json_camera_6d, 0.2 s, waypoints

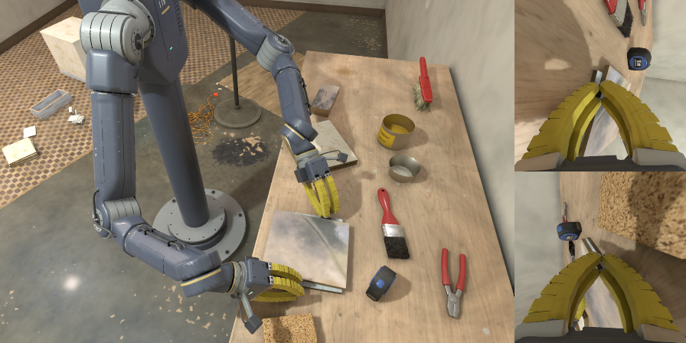R 94 267 738, 86 28 42, -50 60 62, 0. L 196 116 870, 34 94 -5, 23 -13 -96, 0. Camera 1640, -1 -66 -75
{"right": {"position": [0.094, 0.267, 0.738], "rotation": [0.084, 0.748, -0.658, -0.500, 0.603, 0.621], "gripper": 0.000}, "left": {"position": [0.196, 0.116, 0.870], "rotation": [0.909, -0.321, 0.266, 0.235, -0.135, -0.963], "gripper": 0.000}}

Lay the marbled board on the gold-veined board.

{"right": {"position": [0.096, 0.262, 0.742], "rotation": [0.084, 0.747, -0.659, -0.500, 0.604, 0.621], "gripper": 0.000}, "left": {"position": [0.194, 0.120, 0.867], "rotation": [0.909, -0.321, 0.266, 0.234, -0.135, -0.963], "gripper": 0.000}}
